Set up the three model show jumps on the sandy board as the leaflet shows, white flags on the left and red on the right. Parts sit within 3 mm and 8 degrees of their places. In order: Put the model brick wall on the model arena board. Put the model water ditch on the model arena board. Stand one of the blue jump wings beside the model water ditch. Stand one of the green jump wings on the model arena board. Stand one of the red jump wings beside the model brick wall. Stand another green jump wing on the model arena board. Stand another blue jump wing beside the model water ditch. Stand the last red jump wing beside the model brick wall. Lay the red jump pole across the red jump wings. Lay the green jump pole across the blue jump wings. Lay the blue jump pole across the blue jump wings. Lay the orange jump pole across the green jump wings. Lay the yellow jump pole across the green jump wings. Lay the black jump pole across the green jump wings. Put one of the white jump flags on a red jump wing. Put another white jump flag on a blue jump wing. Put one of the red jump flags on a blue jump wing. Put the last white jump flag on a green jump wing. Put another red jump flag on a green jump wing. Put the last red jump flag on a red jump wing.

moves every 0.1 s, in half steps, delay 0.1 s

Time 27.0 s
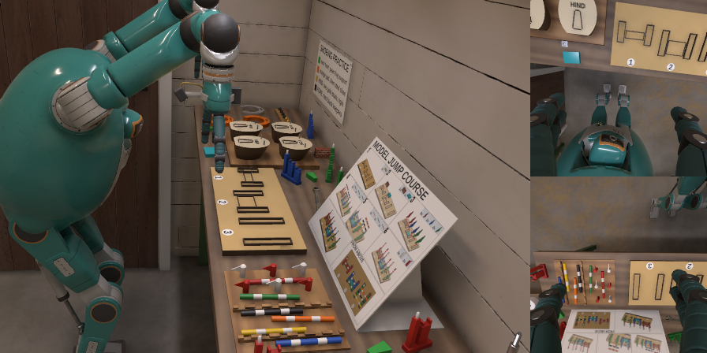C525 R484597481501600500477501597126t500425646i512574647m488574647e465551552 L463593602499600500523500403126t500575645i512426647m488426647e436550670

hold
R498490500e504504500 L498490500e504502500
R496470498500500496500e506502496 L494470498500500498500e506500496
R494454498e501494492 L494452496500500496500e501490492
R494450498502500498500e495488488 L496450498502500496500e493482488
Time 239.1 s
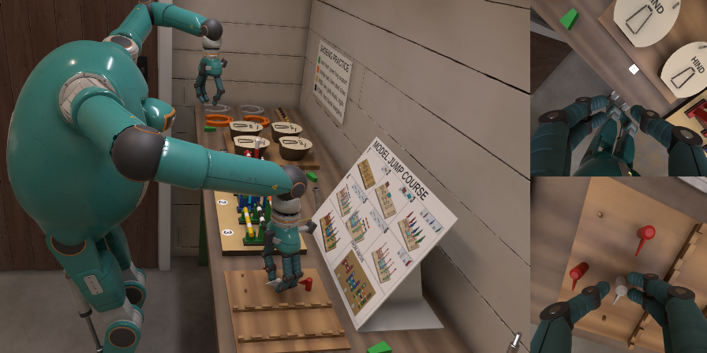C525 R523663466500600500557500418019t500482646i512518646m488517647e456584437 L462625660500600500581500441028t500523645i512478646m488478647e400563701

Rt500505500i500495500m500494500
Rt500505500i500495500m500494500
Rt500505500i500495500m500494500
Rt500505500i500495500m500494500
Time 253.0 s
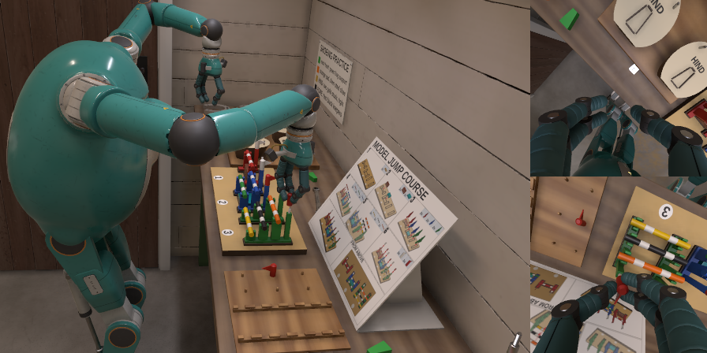C525 R528633508500600500444500583002t500491645i512511647m488508646e476582454 L462625660500600500581500441028t500523645i512478646m488478647e400563701

R504500497509502505500t500505498
R502502500i500495498
R500504498m500497499
R500506500t500505498i500494498
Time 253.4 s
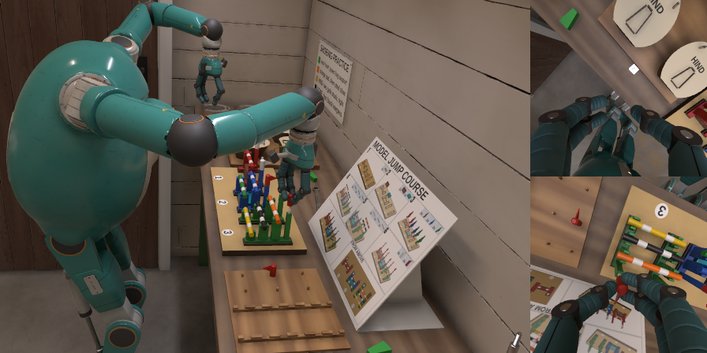C525 R529633508497600505445494583002t500490646i512511647m488509647e476582453 L462625660500600500581500441028t500523645i512478646m488478647e400563701

R500508500
R500510500t500504498m500498499
R500510500
R500510500
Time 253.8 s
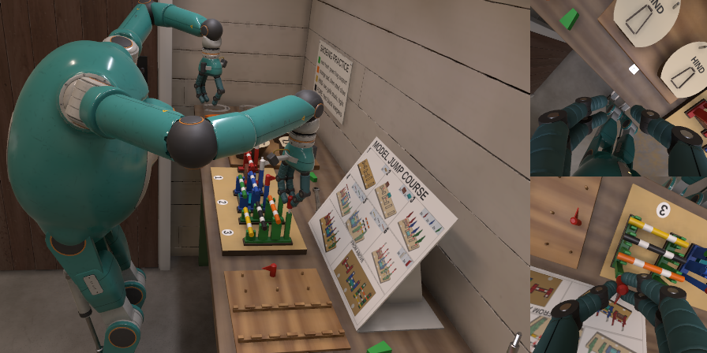C525 R529635508498600505445495583003t500490646i512511647m488509647e476583453 L462625660500600500581500441028t500523645i512478646m488478647e400563701

R500510500t500504498i500495498
R500510500t500503499i500496499m500499500
R500508500i500496498
R500508500
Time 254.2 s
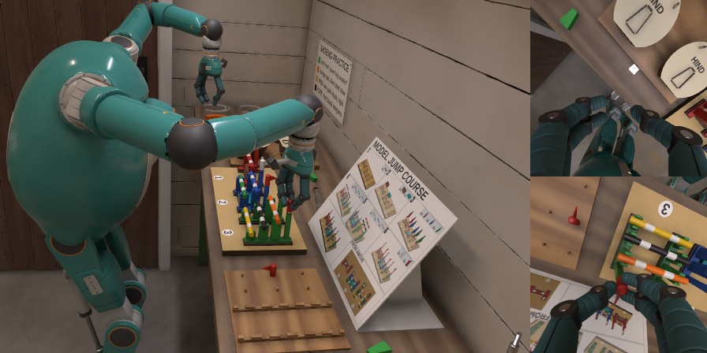C525 R529637508497600505445495583003t500490646i512511647m488509647e476584453 L462625660500600500581500441028t500523645i512478646m488478647e400563701

R500506500
hold
hold
R500504500t500503499i500497499
R500508500t500501500i500499500m500499500
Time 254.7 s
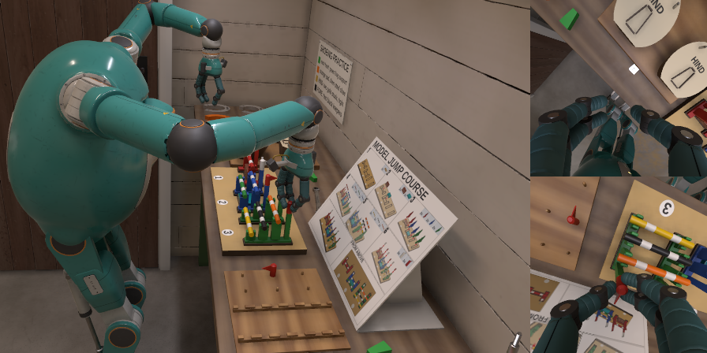C525 R529638508498600505445495583003t500490646i512511646m488509647e476585453 L462625660500600500581500441028t500523645i512478646m488478647e400563701

R500510500t500499500i500501500m500501500
R500510500t500497500i500502500m500503500
R500508500t500496500i500504500m500504500
R500500500t500496500i500505500m500505500
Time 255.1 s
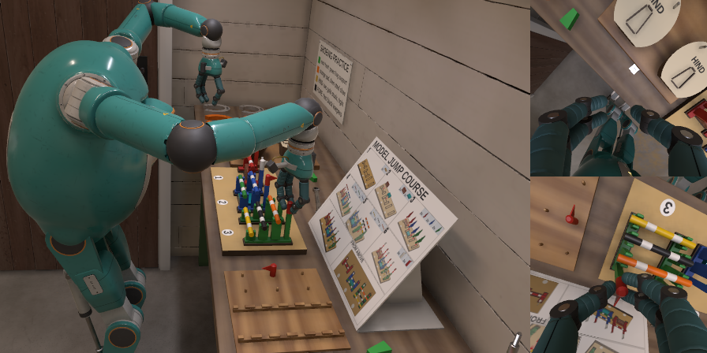C525 R529639508498600505445494583006t500488646i512512646m488509647e476585453 L462625660500600500581500441028t500523645i512478646m488478647e400563701

R500474500t500490500i500510500m500511500
R498452498500506500500i500506500
R484452488498528500500t500494499i500504500m500507500
R470464476498552502500
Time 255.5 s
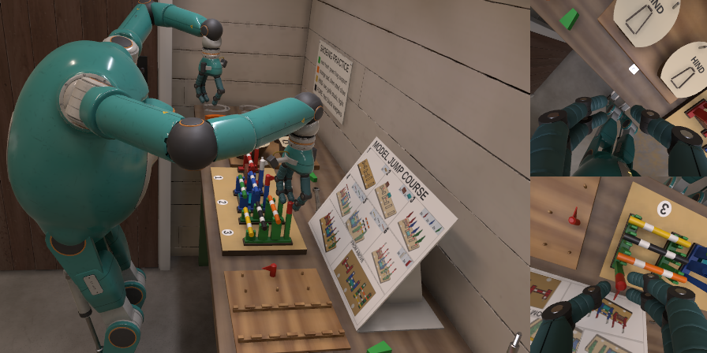C525 R529635508498600505446495584022t500480646i512520646m488518647e476583453 L462625660500600500581500441028t500523645i512478646m488478647e400563701

R463484469498570502500
R461502469496580503500e463480469
R465510468496582503500e464480471
R472508470498582502500
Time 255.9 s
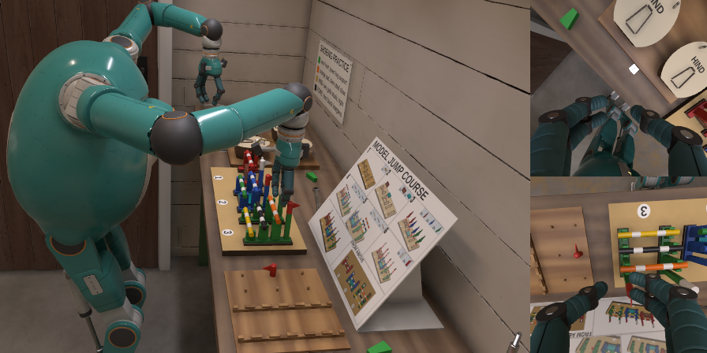C525 R521631502498600503493496600026t500478645i512521646m488521647e469579447 L462625660500600500581500441028t500523645i512478646m488478647e400563701

R474512469499582504500
R479512467498584502500
R483514464498584502500
R487514463498584502500
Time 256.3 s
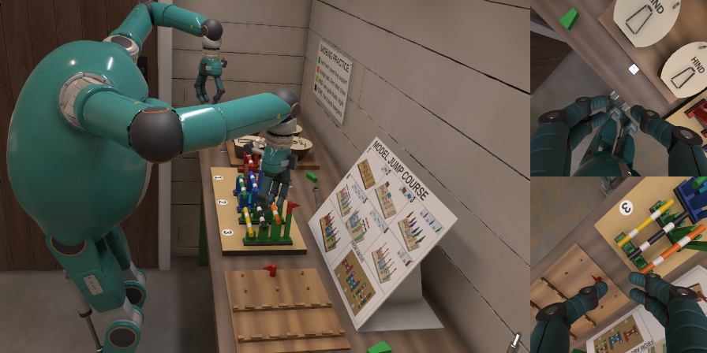C525 R516633495499600503553498585026t500478645i512521646m488521647e461576441 L462625660500600500581500441028t500523645i512478646m488478647e400563701

R495514464498584500500
R503514465498582500500
R511514466498582500500
R520516469498584500500e500498500
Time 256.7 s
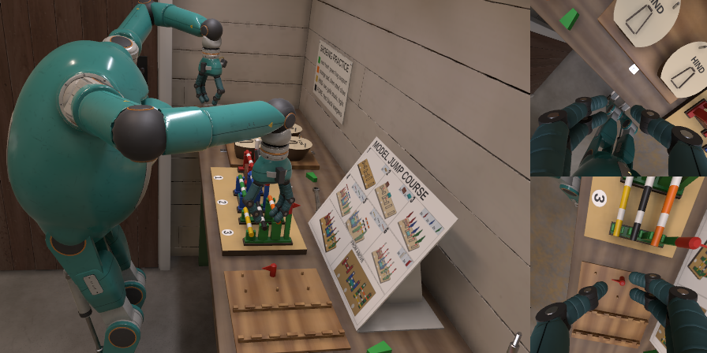C525 R514636487499600502593500537026t500478645i512521646m488521647e456575438 L462625660500600500581500441028t500523645i512478646m488478647e400563701

R521524475498582500500e506502503
R518532483498582500500e506506503
R512538488498582500500e508514503
R509544491498582500500e506516501
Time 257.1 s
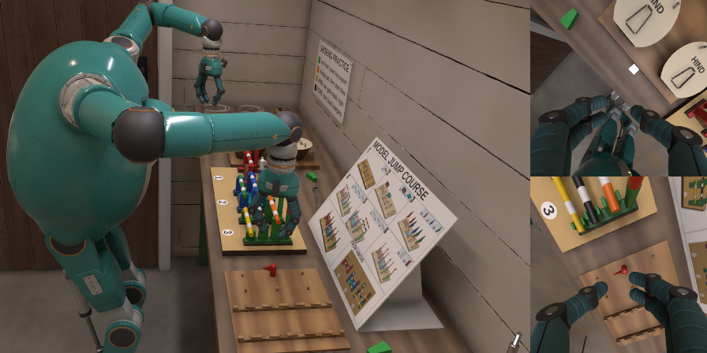C525 R518641481499600501597501475026t500478645i512521646m488521647e457576438 L462625660500600500581500441028t500523645i512478646m488478647e400563701

R503548495498574500500
R504540497500564498500
R500538500500546498500
R500528500500530498500
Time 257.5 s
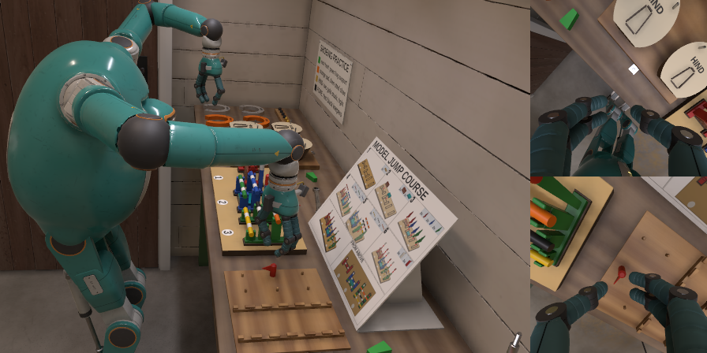C525 R520651480499600500568501427026t500478645i512521646m488521647e458579439 L462625660500600500581500441028t500523645i512478646m488478647e400563701

R500514500498516500500
hold
hold
hold
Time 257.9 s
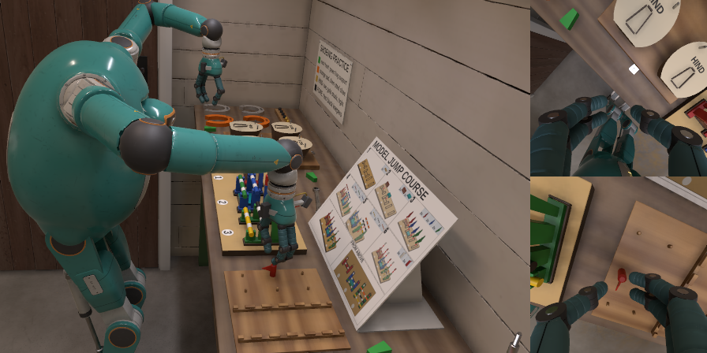C525 R520655480499600499557500418026t500478645i512521646m488521647e459581439 L462625660500600500581500441028t500523645i512478646m488478647e400563701

R500518498
R501538496
R502542498
R502532500502500498500
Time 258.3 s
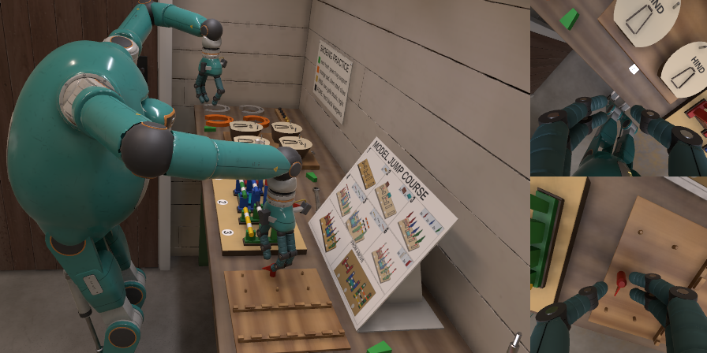C525 R520660479499600500557500418026t500478645i512521646m488521647e459583439 L462625660500600500581500441028t500523645i512478646m488478647e400563702

R498518500
R498504500
hold
hold
Rt500503500i500496500m500495500
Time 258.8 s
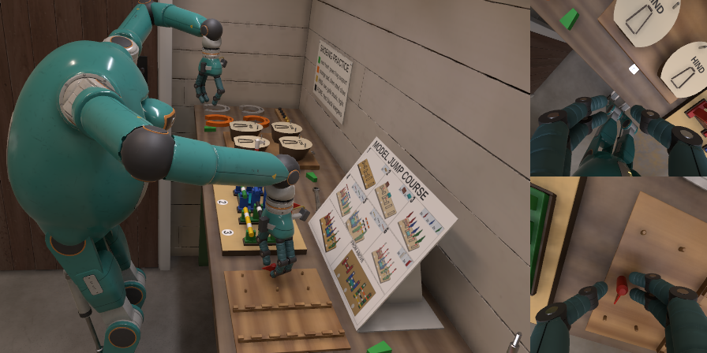C525 R520663479500600500557500418026t500478645i512521646m488521647e459584439 L462625660500600500581500441028t500523645i512478646m488478647e400563701

Rt500504500i500495500
Rm500494500
Rt500504500i500495500m500494500
Rt500504500i500495500m500494500
Rt500504500i500495500m500494500
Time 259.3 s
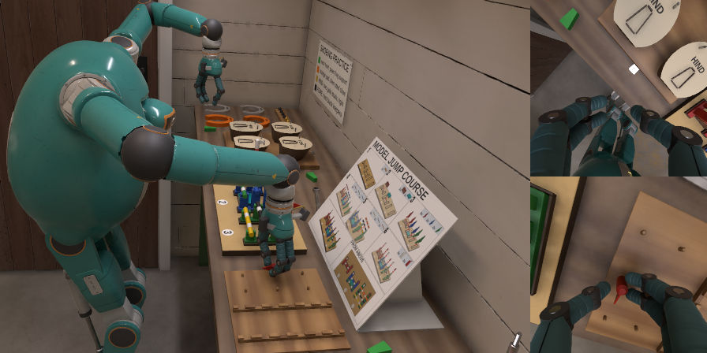C525 R520663479500600500557500418017t500482645i512516646m488515647e459584439 L462625660500600500581500441028t500523645i512478646m488478647e400563701

Rt500504500i500495500m500494499
Rt500504500i500495500m500494499
Rt500504500i500495500m500494500
Rt500501500i500499500m500499500
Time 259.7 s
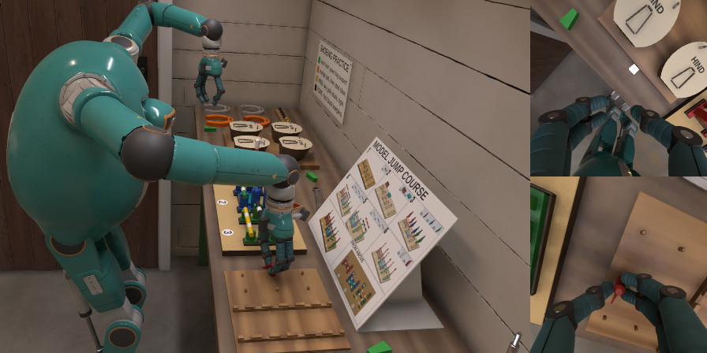C525 R520663479500600500557500418007t500486645i512511647m488509647e459584439 L462625660500600500581500441028t500523645i512478646m488478647e400563701

Rt500503498i500497498m500498498
Rt500506497i500495497m500496497
R500496500t500508496i500494497m500494497
R500474502500496500500t500507497
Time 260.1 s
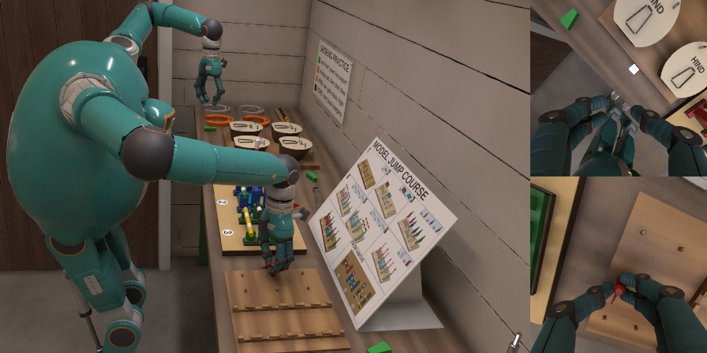C525 R520663479500600500557500418004t500487645i512509646m488508646e459584439 L462625660500600500581500441028t500523645i512478646m488478647e400563701

R495448507500488500500i500494498
R480432527500470500500
R460432550500450500500m500496499
R447448566500438502500
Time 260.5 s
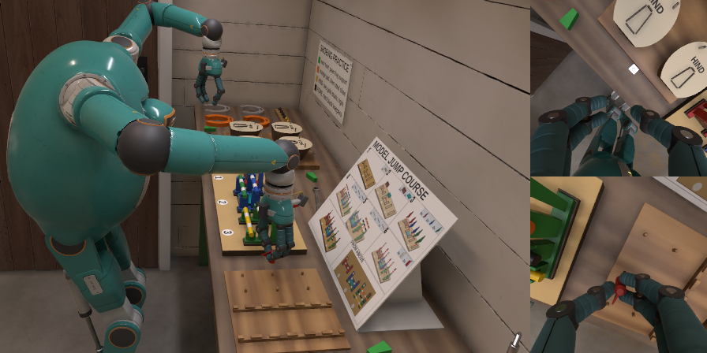C525 R518653482501600500566500425003t500488644i512509646m488507646e458580438 L462625660500600500581500441028t500523645i512478646m488478647e400563701

R440466577498432502500
R443476581500428502500e518490514
R447480584500424502500
R455482587500422502500
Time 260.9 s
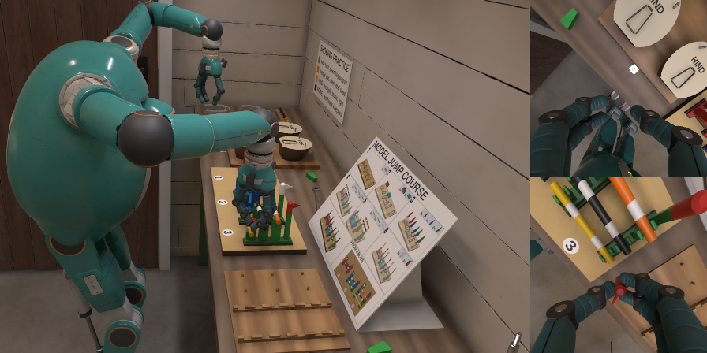C525 R505644498500600500594500467003t500488644i512509646m488507646e459577440 L462625660500600500581500441028t500523645i512478646m488478647e400563701

R464484588500422502500
R472484589502420502500
R478482592502420502500
R487482593500420502500
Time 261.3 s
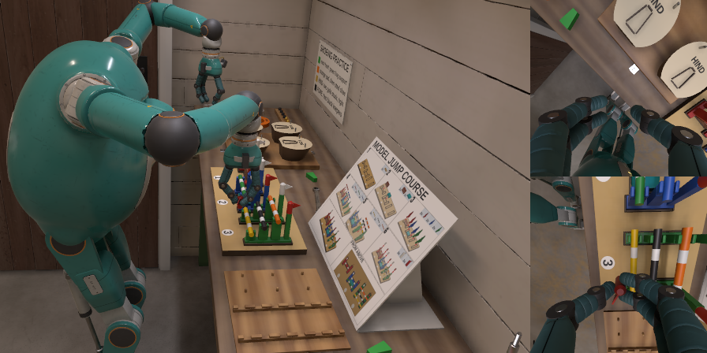C525 R497641517500600500596500527003t500488644i512509646m488507646e469580447 L462625660500600500581500441028t500523645i512478646m488478647e400563701

R493484594500418500500
R499484593502418500500
R503482593502420502500e552502586
R511482593500422502500
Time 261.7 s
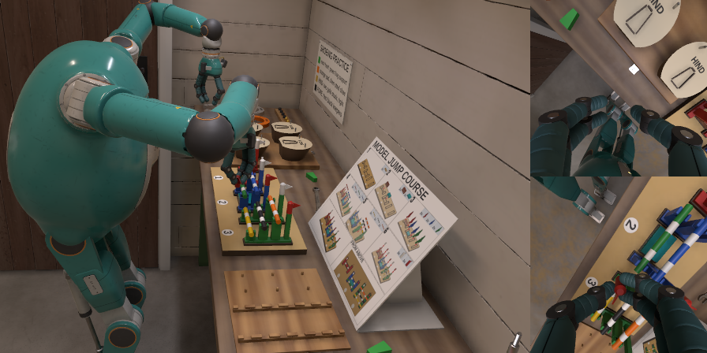C525 R495637538500600500562500578003t500488644i512509646m488507646e484583464 L462625660500600500581500441028t500523645i512478646m488478647e400563701

R517484595500422500500
R525486593502422500500
R533484594502424500500
R541484593502428500500
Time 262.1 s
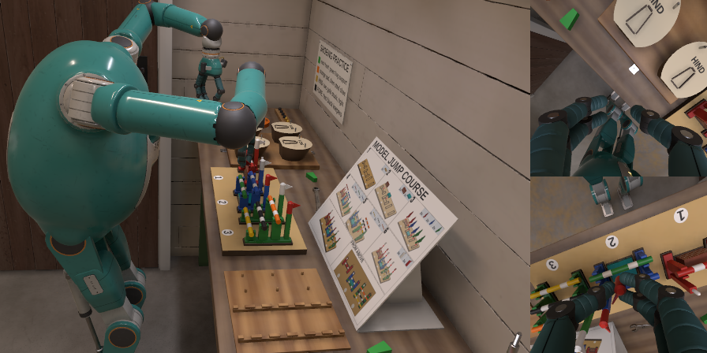C525 R498633558499600500507501600003t500488644i512509646m488507646e493584484 L462625660500600500581500441028t500523645i512478646m488478647e400563701

R547486592502432498500
R546492586502440498500
R541498575500452500500
R527512551500468500500t500506498i500493497
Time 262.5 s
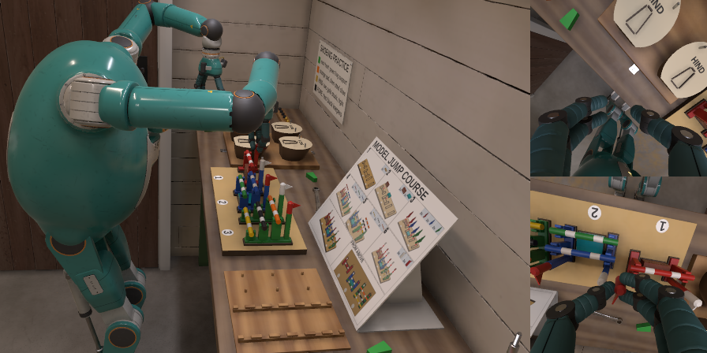C525 R508630579499600500457500590003t500488644i512509646m488507646e496583505 L462625660500600500581500441028t500523645i512478646m488478647e400563701

R513524524502484498500
R505520505
hold
hold
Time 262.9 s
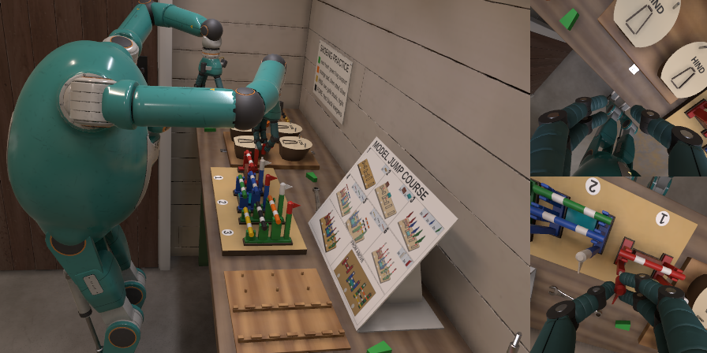C525 R511633586499600500444500583003t500488644i512509646m488507646e496585513 L462625660500600500581500441028t500523645i512478646m488478647e400563701

R500500500
hold
R496500501500500498500t500505499i500494498m500497499
R490500501499498496500t500504499
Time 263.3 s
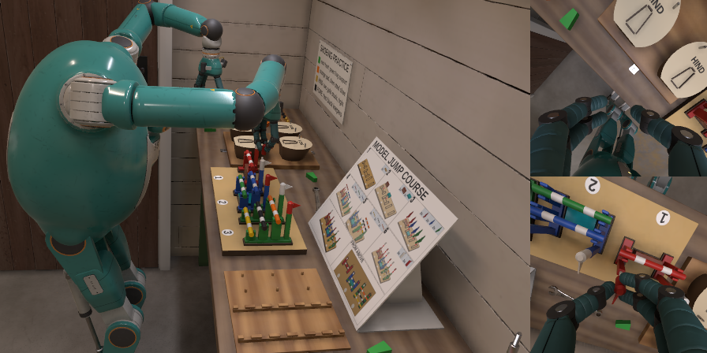C525 R511634586499600500444500583003t500488645i512509646m488507646e496585513 L462625660500600500581500441028t500523645i512478646m488478647e400563701

R492500501499498496500i500495498m500498499
R498502500
R500506500
R500510500t500504499
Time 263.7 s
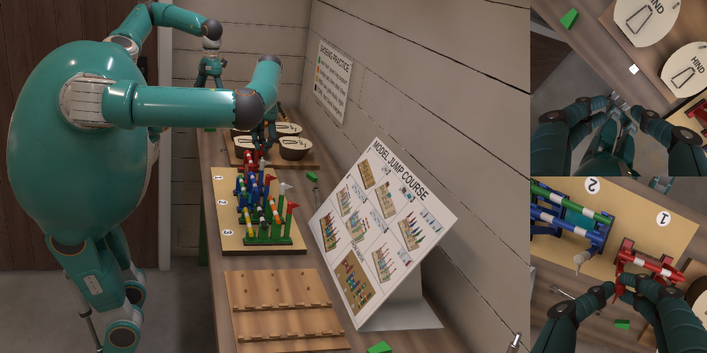C525 R510634586502600500443501582003t500488645i512509646m488507646e496584513 L462625660500600500581500441028t500523645i512478646m488478647e400563701

R500510500t500503499
R500510500m500498499
R500510500i500496498
R500510500
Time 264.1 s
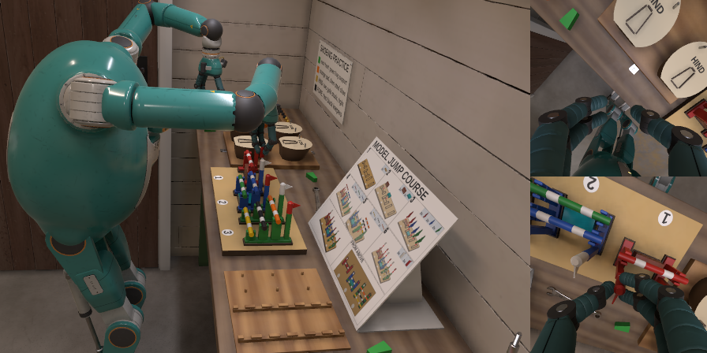C525 R510636586502600500443501582003t500488645i512509646m488507646e496586513 L462625660500600500581500441028t500523645i512478646m488478647e400563701

R500510500
R500510500e500498500
R500510500
R500508500
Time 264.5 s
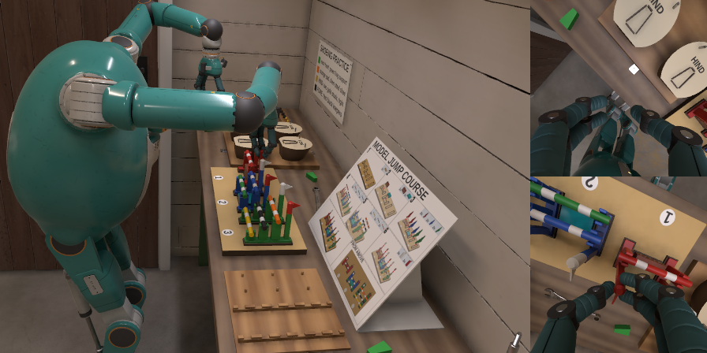C525 R510638586502600499443501582003t500488645i512509646m488507646e496586513 L462625660500600500581500441028t500523645i512478646m488478647e400563701

hold
R500502500
hold
hold
R500504500t500502499i500498499m500499500
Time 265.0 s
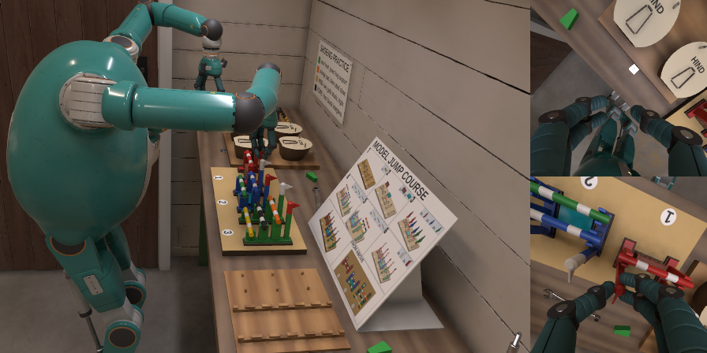C525 R510639586502600500443501582003t500488645i512509646m488507646e496587512 L462625660500600500581500441028t500523645i512478646m488478647e400563701

R500508500t500499500i500500501m500500501
R500510500t500498500i500502500m500502500
R500510500t500497500i500503500m500503500
R500506500t500496500i500504500m500505500
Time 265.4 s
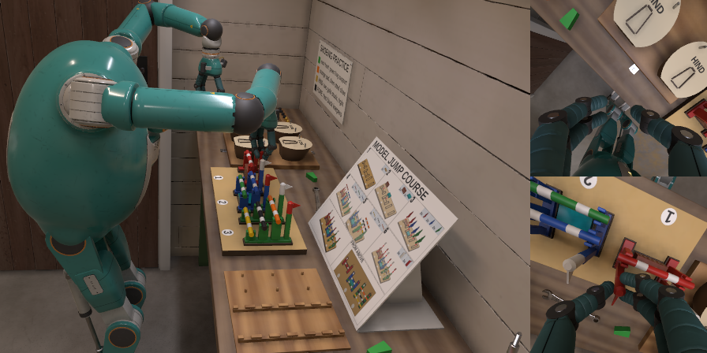C525 R510640586502600500443501582005t500486645i512510647m488507646e496587512 L462625660500600500581500441028t500523645i512478646m488478647e400563701

R500498500t500493500i500508500m500511500
R500476500t500485500i500516500m500519500
R502450498500502500500t500478500i500522500m500525500
R504426483500508500500t500482500i500520500m500521500
